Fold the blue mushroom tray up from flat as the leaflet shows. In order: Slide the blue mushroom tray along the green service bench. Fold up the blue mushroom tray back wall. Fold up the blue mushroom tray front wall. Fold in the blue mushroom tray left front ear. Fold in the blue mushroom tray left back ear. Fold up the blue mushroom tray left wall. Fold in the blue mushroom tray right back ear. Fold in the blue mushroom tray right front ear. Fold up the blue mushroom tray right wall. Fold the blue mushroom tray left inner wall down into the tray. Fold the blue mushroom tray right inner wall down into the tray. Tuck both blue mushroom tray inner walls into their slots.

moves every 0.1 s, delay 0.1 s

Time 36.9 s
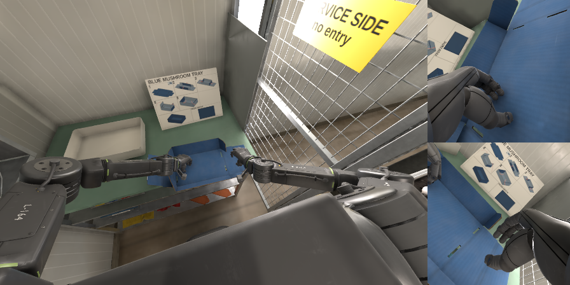C554 R528651328489596527461471587030t513518604i518561605m503560605r489561602l477562592e611588275 L465671333499600499457499410030t513482605i518440605m503439605r489439602l477437592e408579280

R520532469
R513543490 Li500492502
R503533516 Lm500499502
R494512538
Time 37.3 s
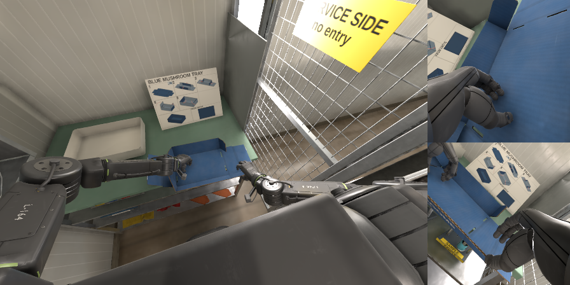C554 R533658319487595529462468587030t513518604i518561605m503560605r489561602l477562592e613588270 L465670333499600499457499410030t513482605i518440605m503439605r489439602l477437592e408579280

R483494556498500499500e483509529 Li501491501
R471488563495500497500e475511541
R456488552489500495500 Lm501499501
R443490531483500493500
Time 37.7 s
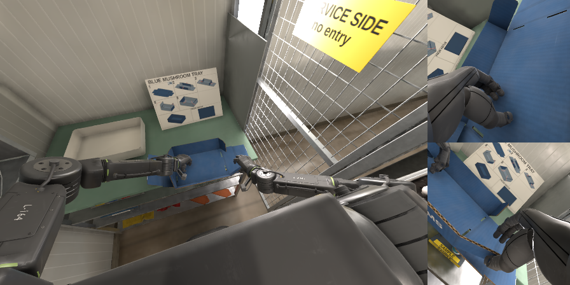C554 R528660335489596526461472588031t513516605i518561605m503560605r489561602l477562592e605594280 L465670333499600499457499410030t513482605i518440606m503439606r489439602l477437592e407579280

R438492501482500492500t500502500
R441494474484499493500t500503500 Li501490501
R455500454490499495500
R470507445e482521490
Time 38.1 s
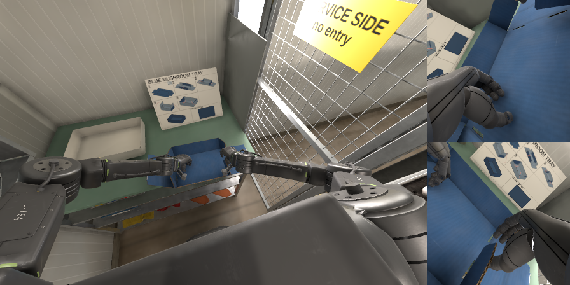C554 R513658337495599511460488591030t512517605i518561605m503560605r489561602l477562592e594600288 L465670333500600499457499410029t513482605i518441605m504440605r489439602l477437592e408579279

R486506465 Li500489501m500499501
R498498500t501500500
R514489528t501499500 Li500489500
R531483542499500500500
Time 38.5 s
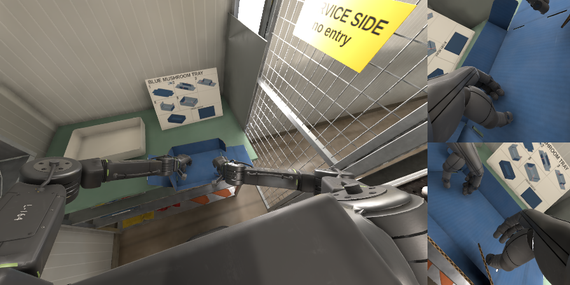C554 R505659325498600507459493591028t512520604i518561605m503560605r489561602l477562592e590605287 L465670333500600499457499410030t513482605i518440606m503438605r489439602l477437592e408579280

R547479540501499501500
R560477534503499502500t500499500 Lm500500501
R568484520511504505500 Li500492501
R572495504518511507500e548463466 Li500493501
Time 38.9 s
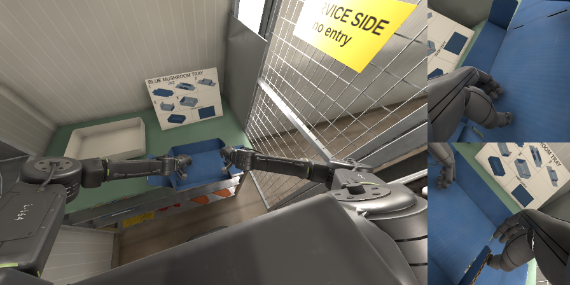C554 R517653337497600507459492591029t513519604i518561605m503560605r489561602l477562592e598595289 L465671333499600499457499410032t513482605i518437605m503439605r489439602l477437592e408578279

R567507488524517509500
R557515476528520508500
R544519470528521507500 Li500494501
R534520469526520505500
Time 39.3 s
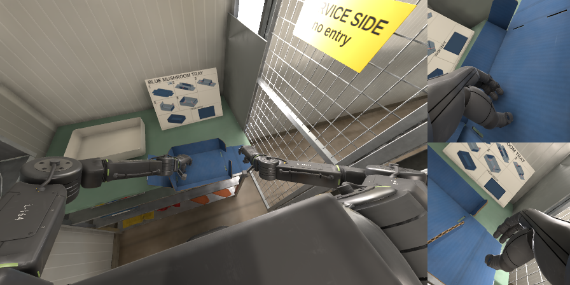C554 R540654336492594532477467591029t513518604i518561605m503560605r489561602l477563592e612587274 L465671333499600499457499410032t512482605i518437605m503439605r489439602l477437592e408579280

R523516474520515504500 Li500495502
hold
R505505492506504501500 Lm501500501
Li501495501
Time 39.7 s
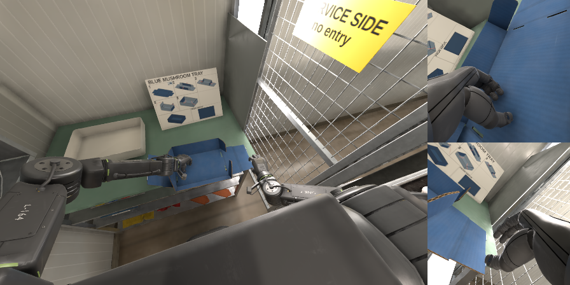C554 R548658330495585552492448585029t513518604i518561605m503560605r489561602l477563592e611592265 L465671333500600499457499410031t513482605i517438606m503439606r489439602l477437592e408579280

Li501496501
hold
Rt500499500i500501500m500502500r500501500l500501500
R505510503506501500500t500493500i500507500m500507500r500507500l500507500 Li501496501
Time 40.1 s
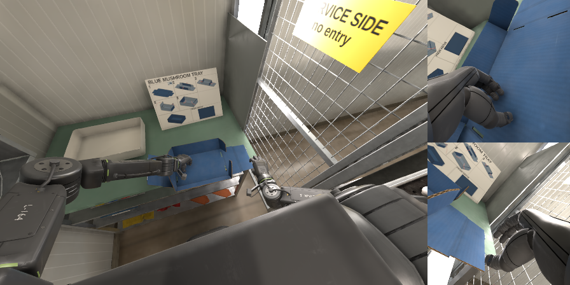C554 R548659330495585553493447584029t513518604i518561605m503560605r489561602l477563592e611593265 L465671333500600499457499410030t513482605i517438606m504440606r489439602l477437592e408579279

R512523506513501501500t500492500m500508500r500507500
R513535508514501501500l500506500e483525492
R508540508511500501500t500497500 Li501497500m499499500
R501533511r500501500
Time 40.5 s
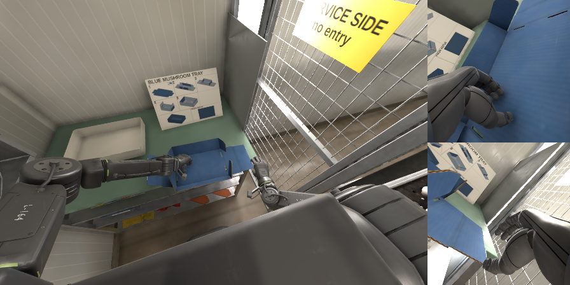C554 R551665332495578562494438578044t512511604i518567605m503568605r489568602l477570592e608597263 L465670333500600499457499410030t513482605i518438606m504440606r489439602l477437592e408579279

R496523515
R494510519500500500500
R495500519 Li501498501
R497489515499500500500
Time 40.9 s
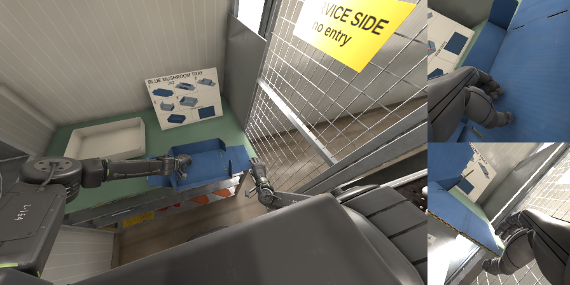C554 R550672336495576565494435576045t512510604i518567605m503568605r489568602l477571592e603603263 L465670333500600499457499410030t513482605i518438605m503440605r489439602l477437592e408579279

R499480509498499500500 Lt500501500
R498467505497498500500 Li501499501
R493455504496497499500
R483445503494496499500e521469514 Lm500498501
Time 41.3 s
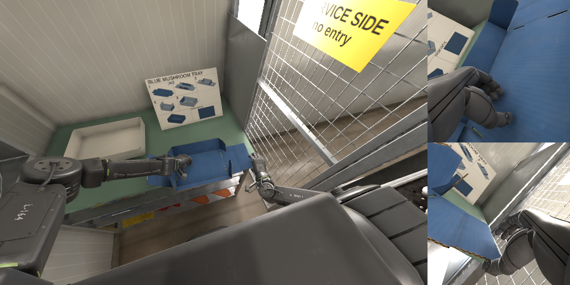C554 R550664340494578562493437578046t513509604i518567605m503569605r489568602l477571592e606598266 L465670333500600499457499410030t513482605i518438605m503440605r489439602l477437592e408579279

R472438502493495499500t500502500e517471518
R458438500492494499500t500503500
R446442497491493499500t500504500 Li501500501
R436456494491492498500t500505500 Lm500498501
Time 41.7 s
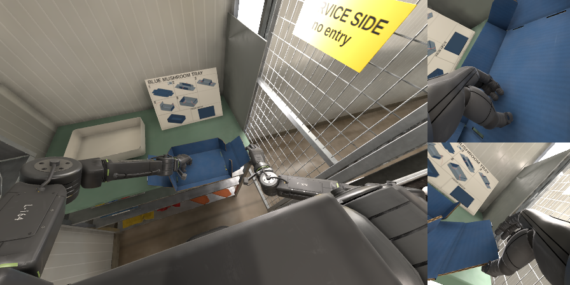C554 R539646340492583555488444582047t512508604i518567605m503569605r489568602l477571592e610592271 L465670333500600499457499410031t513482605i518438605m503439605r489439602l477437592e407579279

R430472493491492498500t501505500
R428487491491493498500t502505500e459537518 Li501501501
R430496491491493499500
R458497498491493498500 Li501502501
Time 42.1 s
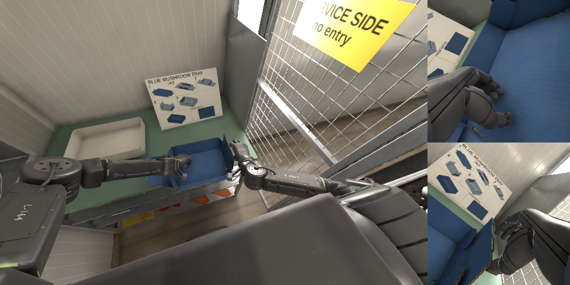C554 R518639337490588546481453586043t512512604i518567605m503569605r489568602l477571592e599602276 L465670333500600499457499410031t513482605i518438606m503439605r489439602l477437592e408579279

R497495508491493498500
R534490520490493498500 Li501502500
R556487528490493498500t502501500
R552482528490493497500t502500500
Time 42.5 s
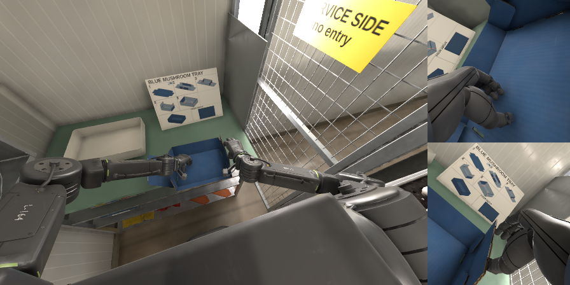C554 R519638340489592538474461588043t513513604i518567605m503569605r489568602l477571592e600599279 L465671333500600499457500410031t513482605i518438606m503439606r489439602l477437592e408579279

R533478523491493497500 Li500503500
R497476513491493496500t500499500
R462478504490493496500t499498500e478508530
R435488504490491496500 Le505500504
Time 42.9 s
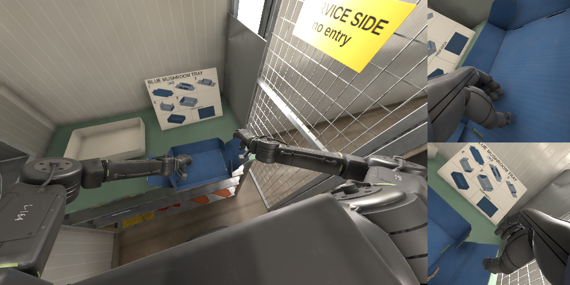C554 R527632346490596527466471589043t514512604i518567605m503569605r489568602l477571592e609584283 L465671333500600499457499410031t513482605i518439606m503439605r489439602l477437592e407579279

R422502511490490496500
R419515522492490496500 Li500503500
R422522531493493496500
R432525534494495496500 Li500504500
